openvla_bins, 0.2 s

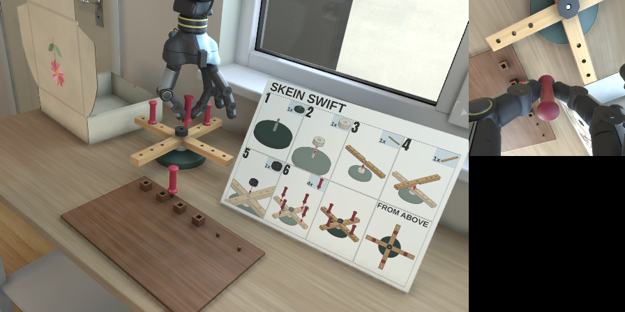R -105 -103 904, -11 86 50, 88 -15 45, 9, tips 0 -17 175, 30 95 176, 0 15 177, -30 96 176. Camera 560, 11 -86 -50

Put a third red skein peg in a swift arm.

153 136 153 131 103 112 0 128 128 128 128 128 128 128 128 128 128 128 128
